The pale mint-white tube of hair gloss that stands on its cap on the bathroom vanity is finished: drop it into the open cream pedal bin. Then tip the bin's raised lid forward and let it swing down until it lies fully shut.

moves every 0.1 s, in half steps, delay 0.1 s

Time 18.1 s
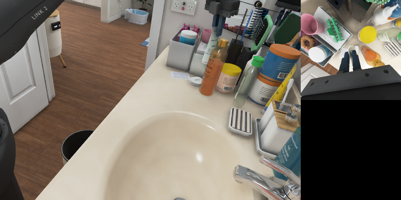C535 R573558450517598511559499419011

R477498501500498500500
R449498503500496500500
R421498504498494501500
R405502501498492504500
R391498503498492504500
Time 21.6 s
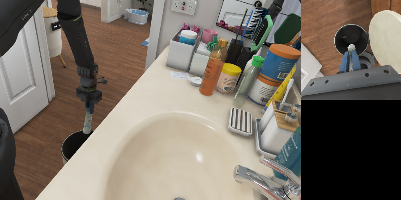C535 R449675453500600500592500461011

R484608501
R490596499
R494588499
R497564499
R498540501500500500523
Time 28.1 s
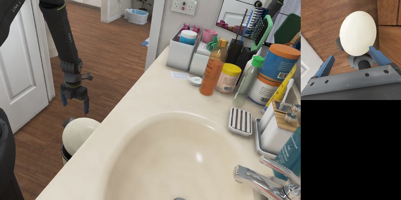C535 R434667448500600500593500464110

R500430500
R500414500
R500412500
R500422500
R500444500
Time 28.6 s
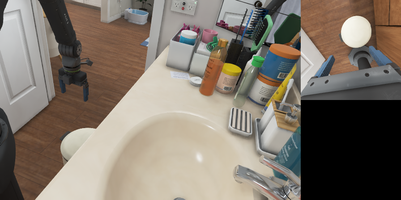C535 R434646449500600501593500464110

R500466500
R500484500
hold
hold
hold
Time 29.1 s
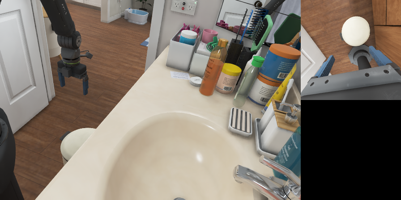C535 R434640449500600500593500464110

hold
hold
hold
hold
hold
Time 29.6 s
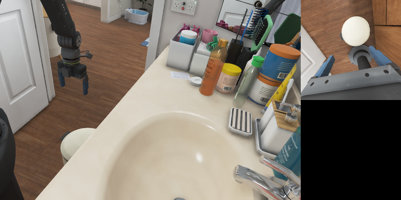C535 R434640449500600500593500464110

hold
hold
hold
hold
hold
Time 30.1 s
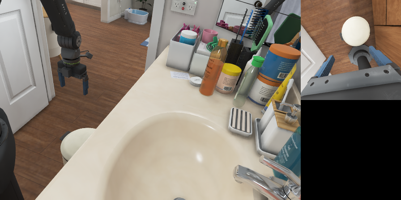C535 R434640449500600500593500464110

hold
hold
hold
hold
hold
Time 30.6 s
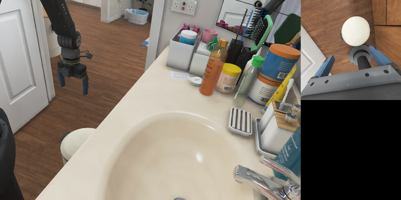C535 R434640449500600500593500464110

done
